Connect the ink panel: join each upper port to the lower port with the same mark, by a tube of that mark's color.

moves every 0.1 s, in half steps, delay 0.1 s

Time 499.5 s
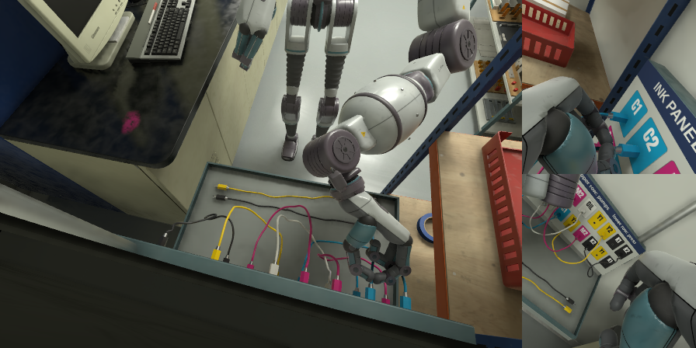C563 R488599377468595501477493403016t524533633i525584636m509555593e399545430 L547635260482555418402491516000t526451633i528435635m509444579e607615390

L499502502
L501502502
L500502500
hold
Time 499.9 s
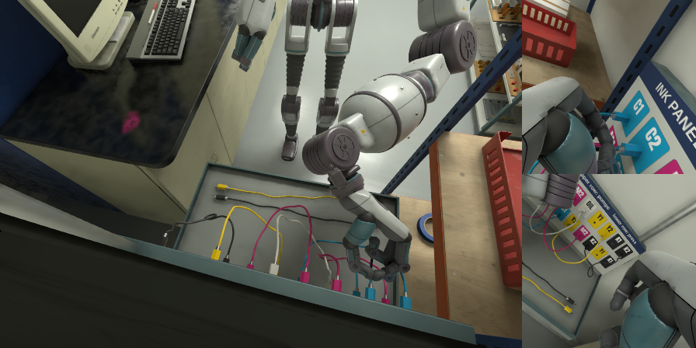C563 R488600376468595501477493403016t524533633i525584636m509555593e399545430 L547635261482555418402491516000t526452634i528435636m509444579e608615391

hold
hold
L500500500
L501500502
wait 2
L500502500i506524481
L499502498t502483488i504515487m500501503
Lt499501496i500496496m500502509
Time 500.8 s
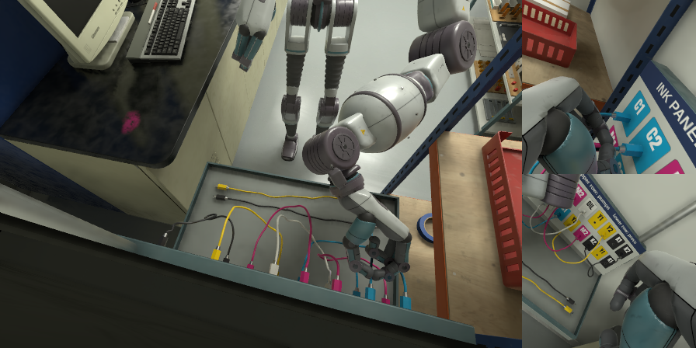C563 R488600376468595501477493403016t524533633i525584636m509555593e399545430 L547635262482555418402491516000t526452634i528435636m509444579e608616391

L499500498t499514501i498482499m500499510
Lt498517501i497481501m500500510
L502498499t499516502i498485502m500500507
Lt499506500i499495501m499501505
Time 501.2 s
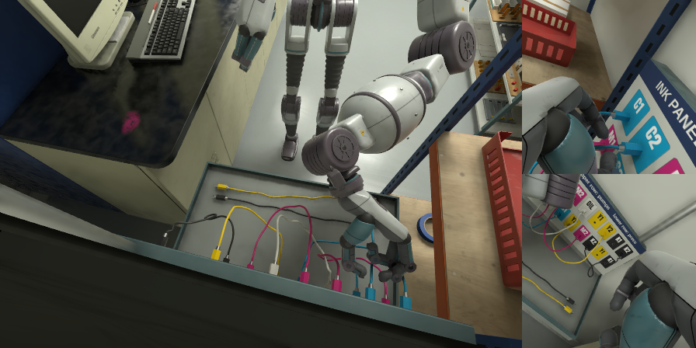C563 R488600376468595501477493403016t524533633i525584636m509555593e399545430 L547635261482555419402491516014t524465634i526418635m509445591e607615391

Lt500501500
hold
Li500501500
L500500500
L499498504
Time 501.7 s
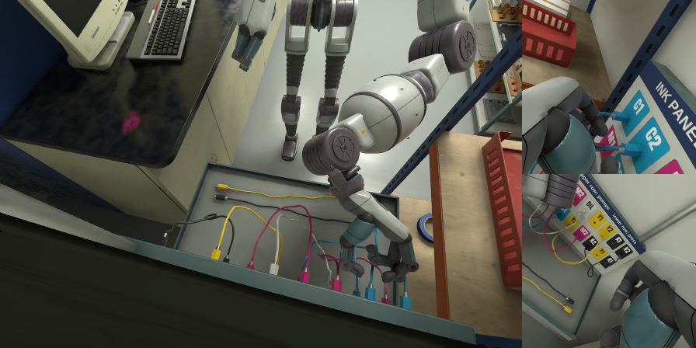C563 R488600376468595501477493403016t524533633i525584636m509555593e399545430 L547635261482555419402491516017t524468633i525416636m508446594e607615391

L501494510
L501488518m501500500
L500480529
L503474547501502498500m500500499e529508509
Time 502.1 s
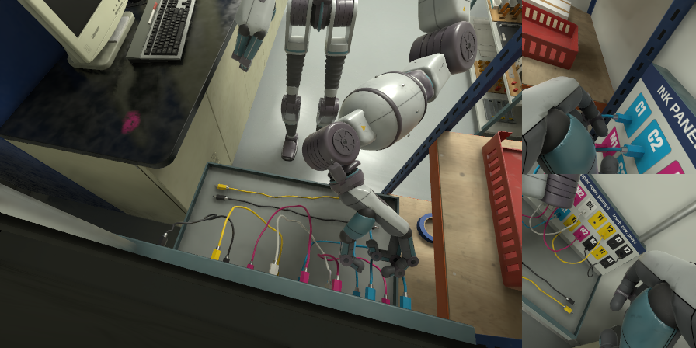C563 R488600376468595501477493403016t524533633i525584636m509555593e399545430 L547633264482555419402491516017t524468634i525416636m509446594e609616392

L508474566505506495500e547512514
L515478583510512491500e564514522
L522482596513518488500e576514527
L528486600517522485500e585508528
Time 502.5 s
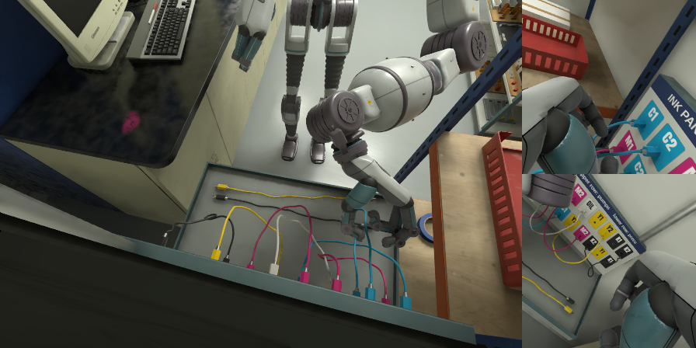C563 R488600376468595501477493403016t524533633i525584636m509555593e399545430 L549628279480560422402495522017t524468634i525416636m508446593e618619395

L531494604518524483500e585504528
L529494604520524482500e580500528
L528498602520524482500e576496529
L527506598520524482500e572492528
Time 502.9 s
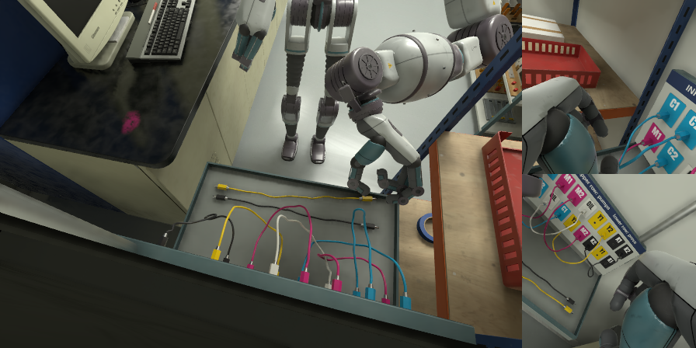C563 R488599376468595501477493403016t524533633i525584636m509555593e399545430 L555627301475571434407503537017t524468634i525416636m508446593e635620401

L526522593518524483500e569494531
L525542582518522483500e561498533
L522562573517520485500e554504537
L520576565517520485500e550506538
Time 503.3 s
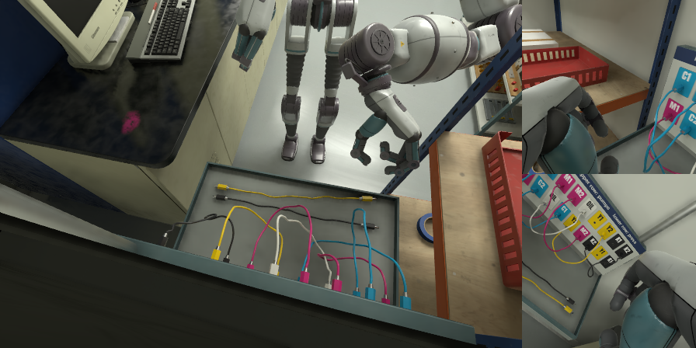C563 R488599376468595501477493403016t524533633i525584636m509555593e399545430 L560633320475581447415508552017t524468634i525416636m508446593e649619408

L518584564517520485500e546504539
L518586564517520485500e544502540
L519584563515520487500e542500538
L518586564515520487500e539502537
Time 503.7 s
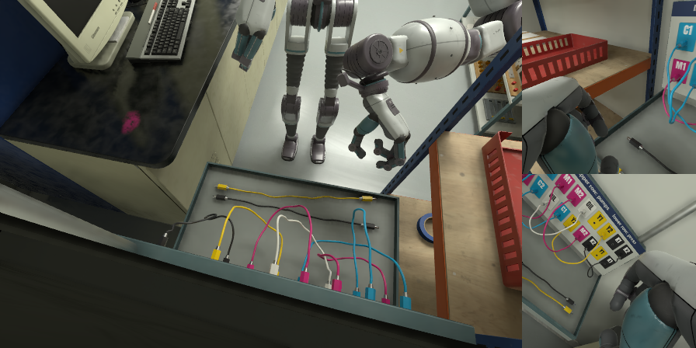C563 R488599376468595501477493403016t524533633i525584636m509555593e399545430 L563650334478589460425510565017t524468634i525416636m508446593e659620416

L518586564515520486500e536502534
L517582562517520485500e531500531
L519586561517520485500e529500529
L517586562515520487500e526500528
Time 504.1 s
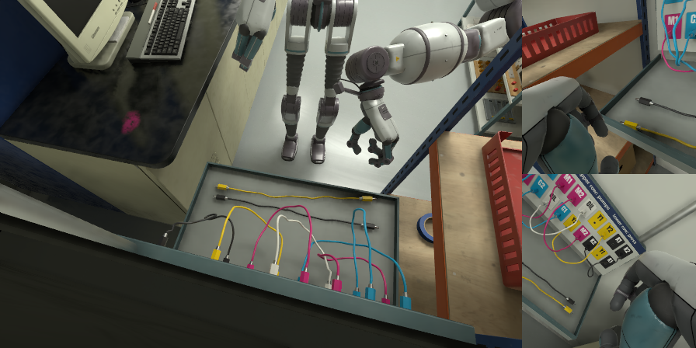C563 R488599376468595501477493403016t524533633i525584636m509555593e399545430 L567668348482595473436510576017t524468634i525416636m508446593e666620423

L518586564515520487500e524500527
L518584564515520486500e519502524
L518584564515520486500e515502523
L517586562515518486500e512504522
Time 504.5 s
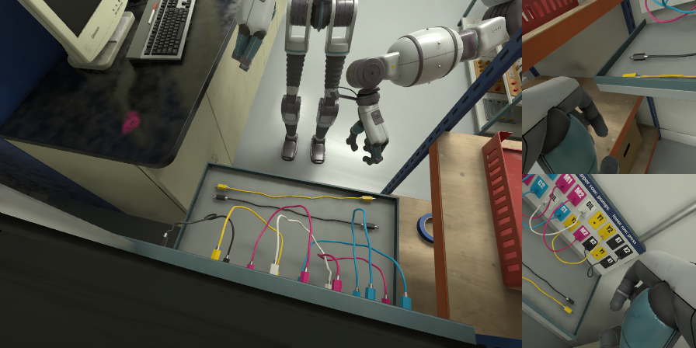C563 R488599376468595501477493403016t524533633i525584636m509555593e399545430 L571687362489598485448507585017t524468634i525416636m508446593e671621429

L517582560515518487500e508504521
L516580558515518487500e507506519
L512568551511516489500e504506515
L511550539508510492500e503506510
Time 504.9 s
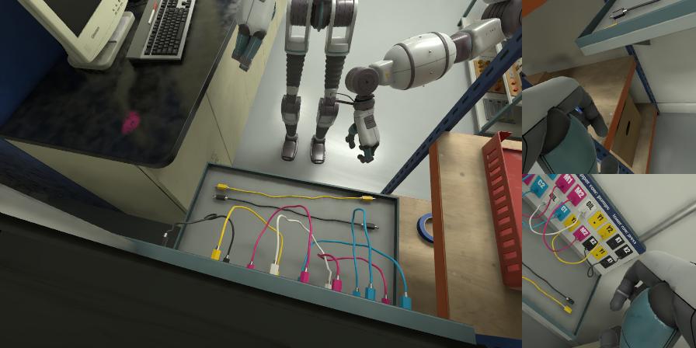C563 R488599376468595501477493403016t524533633i525584636m509555593e399545430 L575704374498600496461502592017t524468634i525416636m508446593e673622433

L506528521505506496500
L503514510
hold
hold
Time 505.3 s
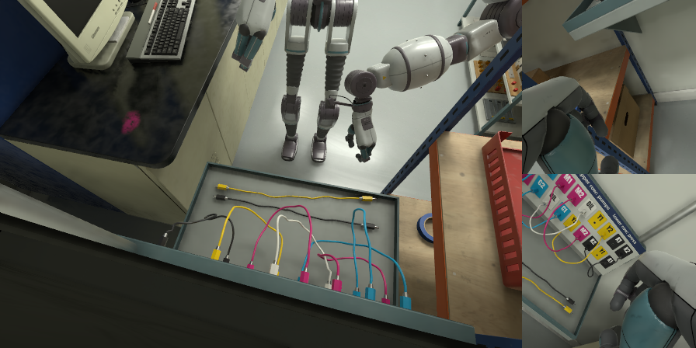C563 R488599376468595501477493403016t524533633i525584636m509555593e399545430 L576709379500600499464501593017t524468634i525416636m508446593e673623435

hold
B500501497
B498504485
B497508467
B495512450
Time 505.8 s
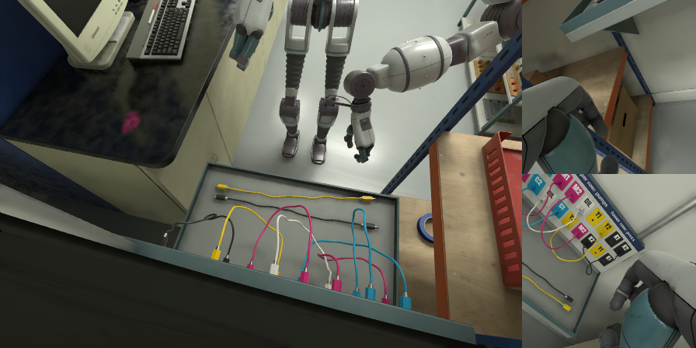C563 R485600378468595502475493403016t524533633i525584636m509555593e399545432 L574709378500600500467500594017t524468634i525416636m508446593e673623433

B494515440
B494516437
B495515443
B496512456
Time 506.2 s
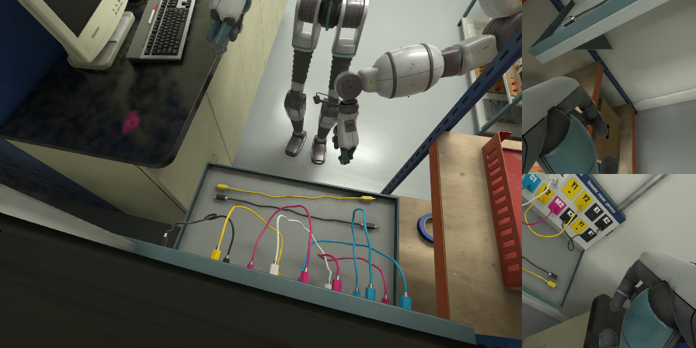C563 R473599392469595507459493409016t524533633i525584636m509555593e396545458 L560709377500600499483501599017t524468634i525416636m508446593e667623415

B497506475
hold
hold
hold
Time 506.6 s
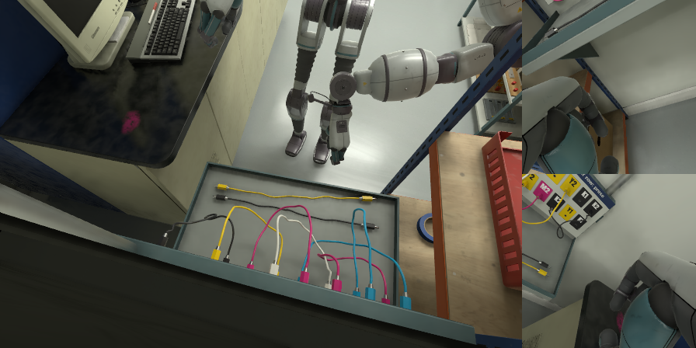C563 R469599398470595509453493412016t524533633i525584636m509555593e396545472 L554709377500600500490500599017t524468634i525416636m508446593e662623406

hold
hold
hold
hold
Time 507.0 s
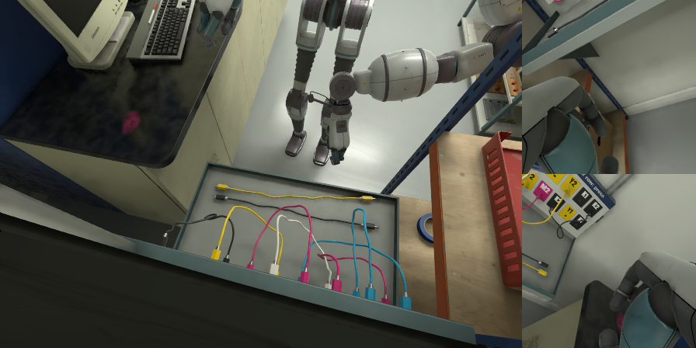C563 R469599397470595509453493412016t524533633i525584636m509555593e396545472 L554709377500600500489500599017t524468634i525416636m508446593e663623406

hold
R496512499499502498500 L488490495501500504500t500498500i500502500
R493526496498504494500 L475478490500502508500t500495500i501505500
R487550491495508491500 L453460480500504515500i501505500
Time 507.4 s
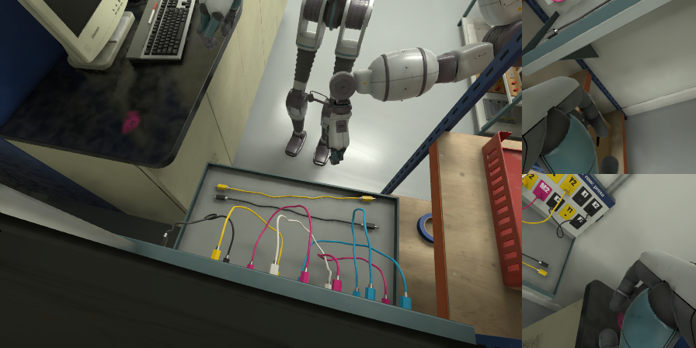C563 R468601397470595509452493412016t524533633i525584636m509555593e396546472 L553708376498600500489500599016t524467634i526417636m508446593e663623406

R480570489495512489500 L435446474500504521500i501504500
R476586488494514485500e493544529 L423436469501504525500t500498500e482492478
R473594487493516483500e493544535 L419432469501504527500t500498500e479492475
R473596487491516482500e494546537 L416428465499506527500t500498500e477494475
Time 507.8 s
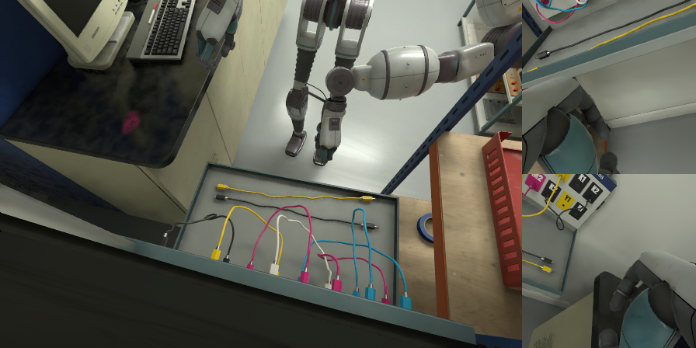C563 R465616395480598508444495417016t524533633i525584636m509555593e395554476 L539696371483599500493499600009t524463634i527422636m508446593e660622403

R475598486491516482500e495546535 L419432469501506527500t500498498i500505498m500500499e476498480
R475590486491514484500 L418432467501506527500t500500499i500501500m501500500e474498480
R478578487492512486500 L418432465500504529500t500499500m501500500e472498481
R483560492495510489500 L416440465500504529500t500500501m500500501e466502482
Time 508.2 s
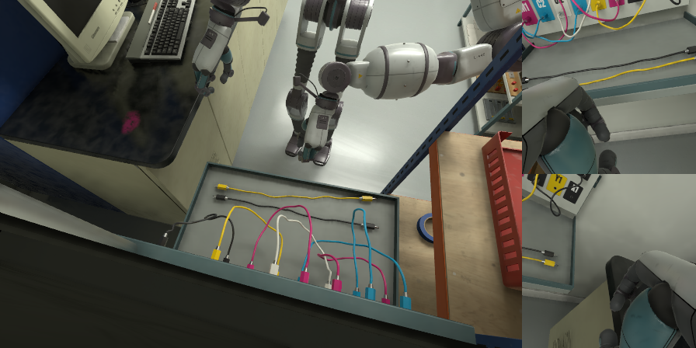C563 R460635391493600505435499424016t524533633i525584636m509555593e394563483 L520682364465594501497497600006t524461632i527424635m509446593e654621398

R491540496496506493500 L414454466499504527500m499500500e461508486
R495516497 L407472463500506529500e452516491
L402492461500506529500e446524498
L402510461502504529500e438530502
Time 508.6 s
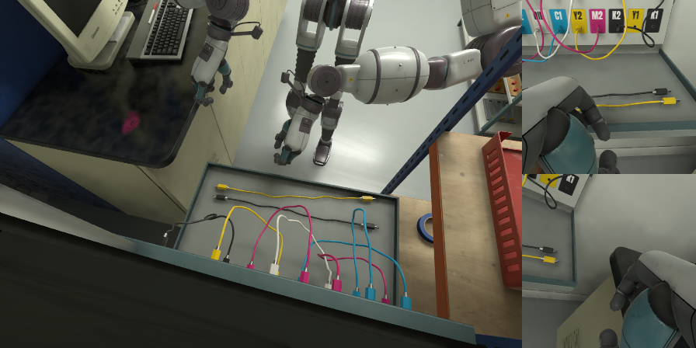C563 R458642390497600502432500427016t524533633i525584636m509555593e394567486 L501673356447585503501497600006t524461633i527423635m508446593e646622394

L401514457499504527500e435528504
L411520450498504523500e434524500
L425520440498502517500e436516495
L444520432501500510500e442504487
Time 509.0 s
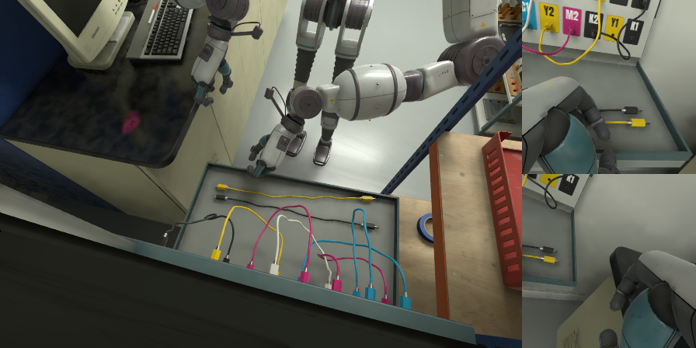C563 R458642390497600502432500427016t524533633i525584636m509555593e394567486 L480675346434575505505497600006t524461633i527423635m508446593e632627394

L458518431e448496483
L474514443e463494485
L486512464e475496492
L495506483e489498499
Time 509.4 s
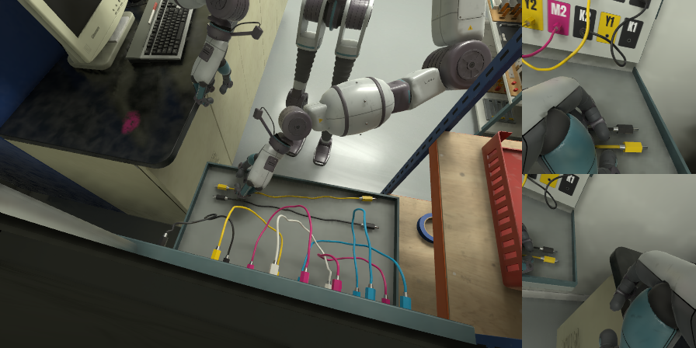C563 R458642390497600502432500427016t524533633i525584636m509555593e394567486 L472678334432573506505497600006t524461633i527423635m508446593e621627390

L498502494498500501500e496500501
hold
hold
hold
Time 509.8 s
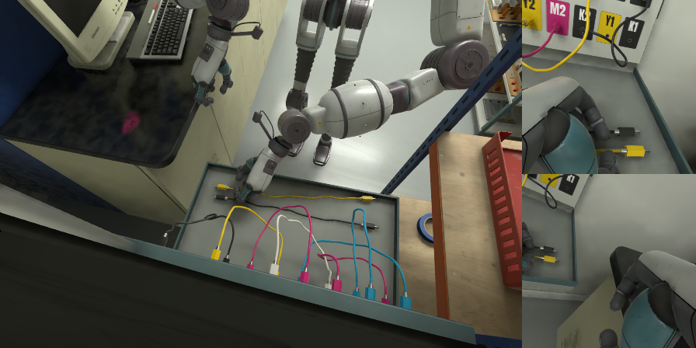C563 R459642390497600502432500427016t524533633i525584636m509555593e394567486 L472679332432573506505497600006t524461633i527423635m508446593e620626390

hold
R500502500
R501502498
hold
hold
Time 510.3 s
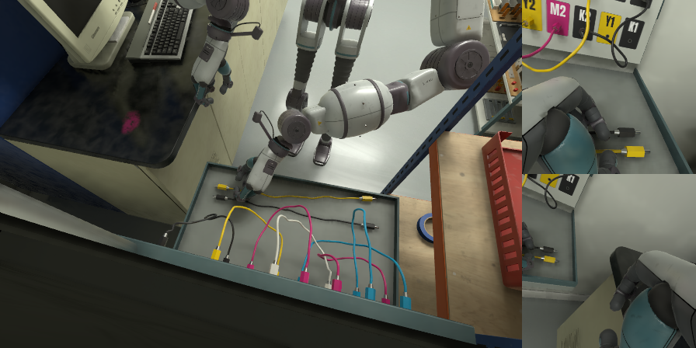C563 R459642390497600502432500427016t524533633i525584636m509555593e394567486 L472679332432573505505497600006t524461633i527423635m508446593e620627390

hold
L491508496500498500500
L481518493500496500500
L477530492500494500500
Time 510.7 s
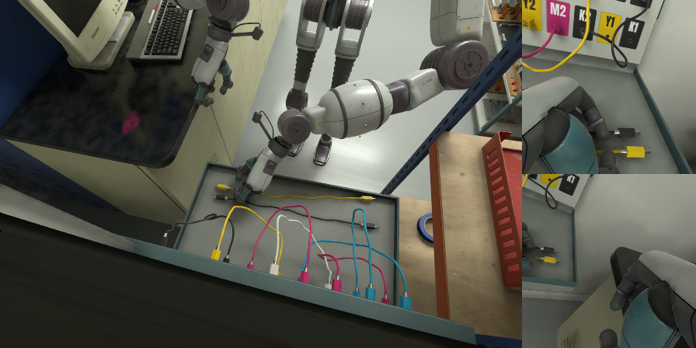C563 R459642390497600502432500427016t524533633i525584636m509555593e394567486 L471679332431573505505497600006t524461633i527423635m508446593e619627390

R498500501 L481534491
L488530495
L497518497499498498500
L500518500
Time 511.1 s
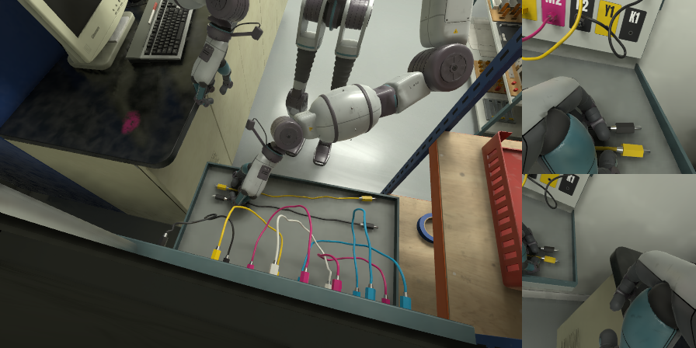C563 R458642390497600502432500427016t524533633i525584636m509555593e394567486 L467685330431573503502498600006t524461633i527423635m508446592e613630392

L500516500i499499500m501499501
hold
hold
L502502499t499500500e506494492
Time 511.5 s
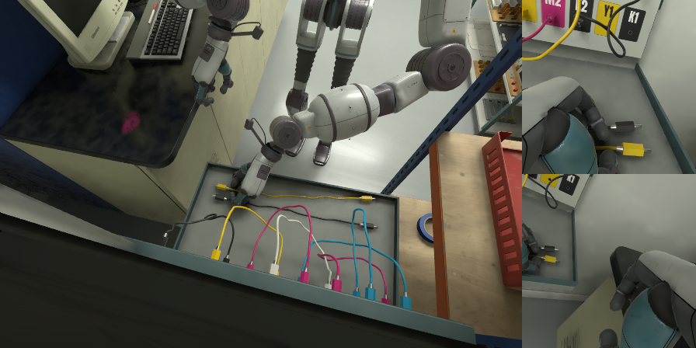C563 R459643390497600502432500427016t524533633i525584636m509555593e394567486 L467685330432574502502499600006t525461633i526423635m508446593e612630393

L508488500505500503500
L534470497
L563456497
L577456500e578474491
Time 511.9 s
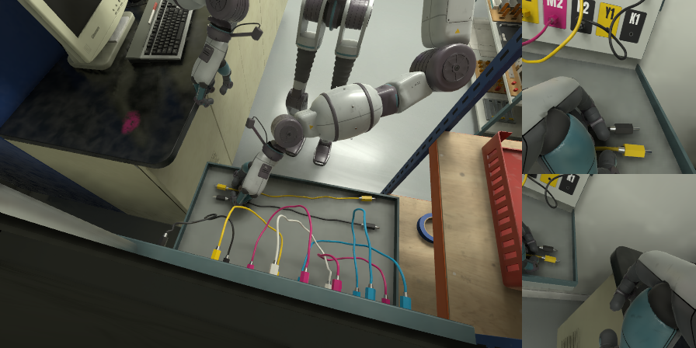C563 R458643390498600502432500427016t524533633i525584636m509555593e394567486 L470683330432574503502498600007t524461633i526422635m509445593e616629391

L567470502e569476493
L537486500
L512498499
hold
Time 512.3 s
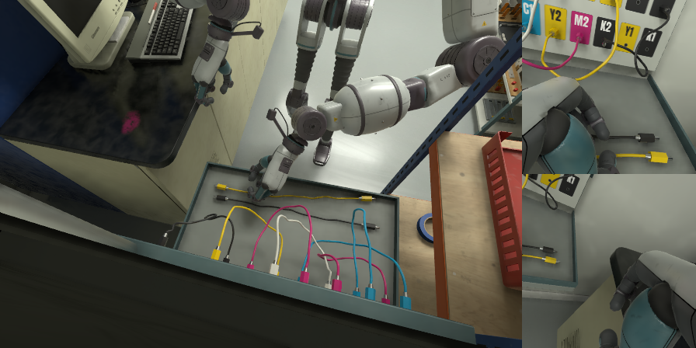C563 R459642390497600502432500427016t524533633i525584636m509555593e394567486 L483676330432573503501498600007t524461633i526422635m509445593e629625390

hold
hold
Le495518518
L500500500e492538538
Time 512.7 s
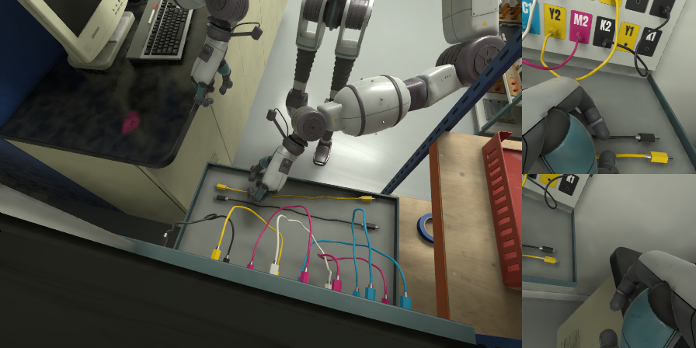C563 R458642390497600502432500427016t524533633i525584636m509555593e394567486 L483676330432573503502497600007t524461633i526422635m509445593e629625390

Le487550549
Le483550550
Le481548553
Le478548554
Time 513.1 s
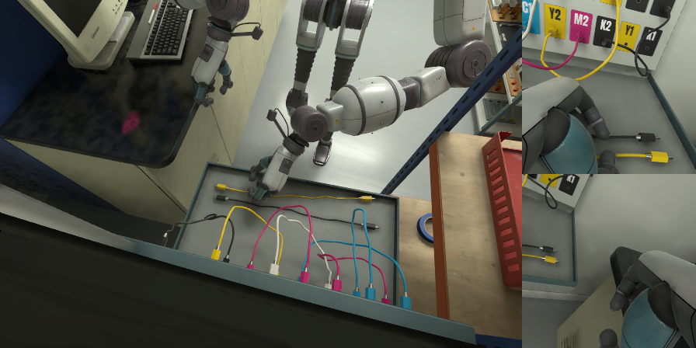C563 R458642390497600502432500427016t524533633i525584636m509555593e394567486 L483676330432573504502497600007t524461633i526422635m509445593e627633398

Le476542550
hold
hold
hold
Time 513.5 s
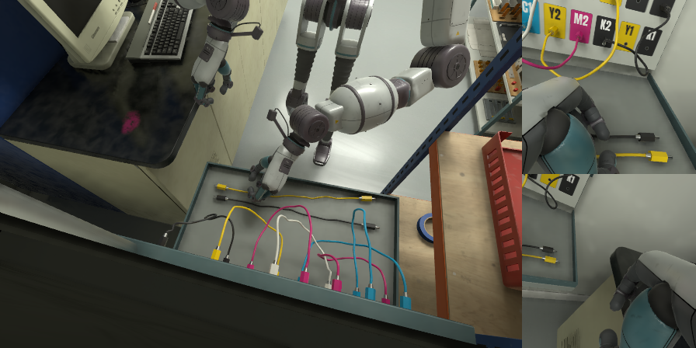C563 R458642390497600502432500427016t524533633i525584636m509555593e394567486 L483676330432573504502497600007t524461633i526422635m509445593e623641407

hold
hold
L485506498503504495500
L468514496506510490500
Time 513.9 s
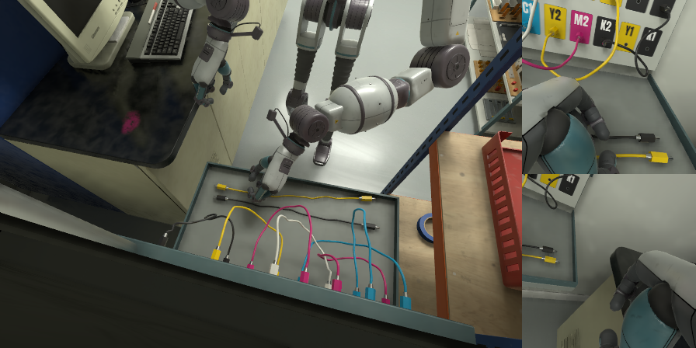C563 R458642390497600502432500427016t524533633i525584636m509555593e394567486 L483676330432573503502497600007t524461633i526422635m509445593e623641407

L446520494508516485500
L436528495510522483500
L441530496510520485500
L455532496507516488500
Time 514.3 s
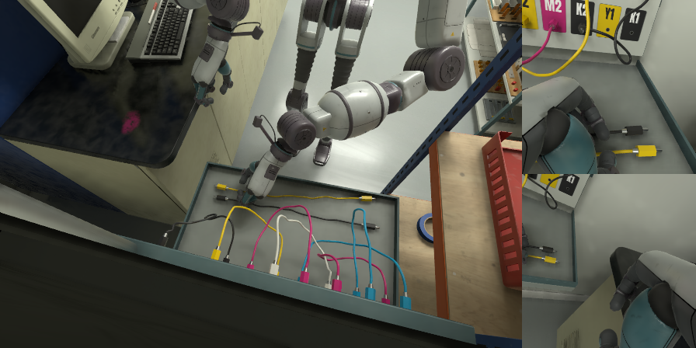C563 R459642390497600502432500427016t524533633i525584636m509555593e394567486 L473680330439578515512491599007t524461633i526422635m509445593e613636399

L477528498504508493500
L492520500
L501516502m500501500
L501516502m499501500
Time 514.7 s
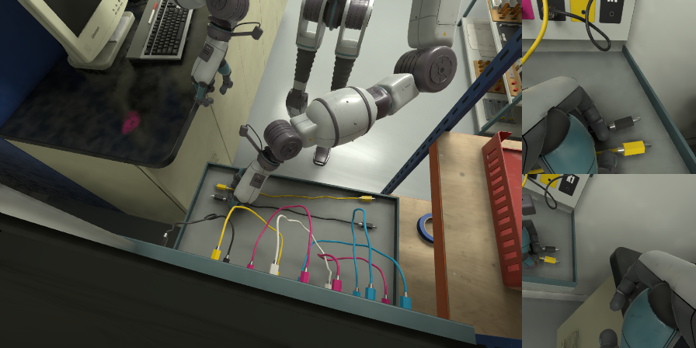C563 R459642390497600502432500427016t524533633i525584636m509555593e394567486 L467685329445581521519487597006t524461633i526424635m509445593e606632395

hold
hold
Lt501498500i500500502
Lt500495500i500503501
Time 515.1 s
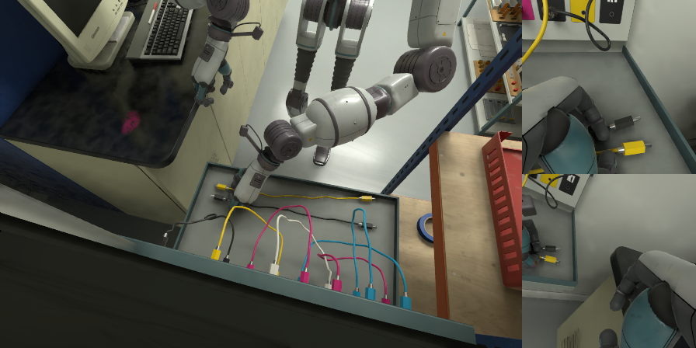C563 R459643390497600502432500427016t524533633i525584636m509555593e394567486 L467685329445581521518488598005t524461633i527424634m508446593e606633395

hold
Lt500496500i500503501
Lt500497500i499498501
Lt500497500
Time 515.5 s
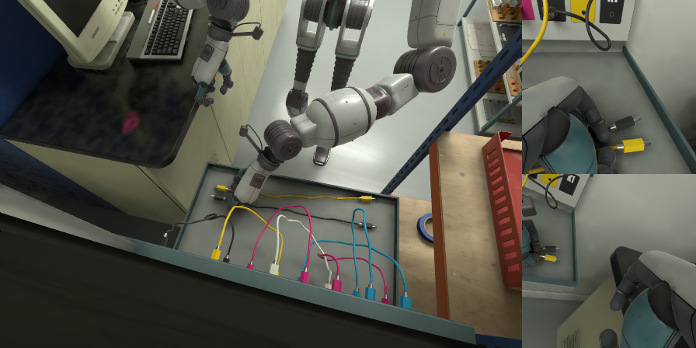C563 R459643390497600502432500427016t524533633i525584636m509555593e394567486 L467685329445581521518488598000t524456633i527427634m508446593e605633395

Lt500497500
Lt500496500
Lt500496500
Lt500496500
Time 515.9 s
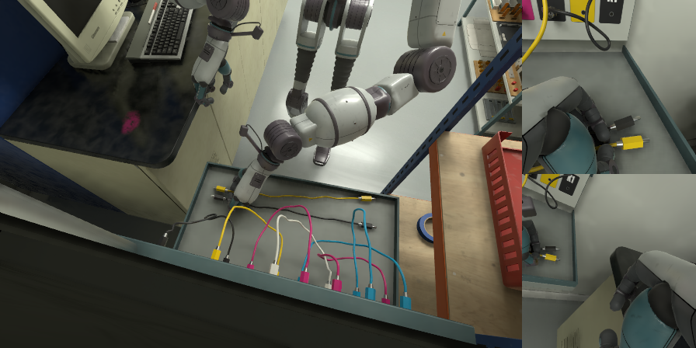C563 R459642390497600502432500427016t524533633i525584636m509555593e394567486 L467685329445581521518488598000t524451633i527426634m508446593e605633395

Lt500496500
hold
Lt500496500
Lt500497498i500502500m500500499
Lt502488492i502512495m501500497
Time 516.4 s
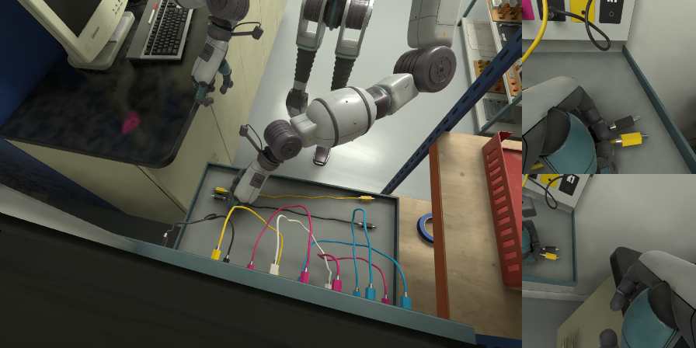C563 R459642390497600502432500427016t524533633i525584636m509555593e394567486 L467685329445581521518488598000t524447633i527426634m508446593e606633395

Lt504479485i504521489m501501496
Lt504477484i504522487m500500496
Lm500500496
Lm500500496
